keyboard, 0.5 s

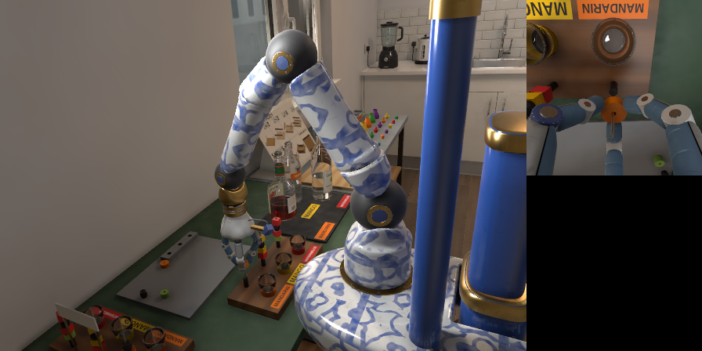R -112 600 845, 0 100 0, -85 0 -52, 23, tips 0 -20 146, 17 10 147, -16 9 147. Base. Camera 707, -4 39 92, 100 9 0

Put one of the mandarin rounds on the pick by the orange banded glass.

> f35 w1 x15
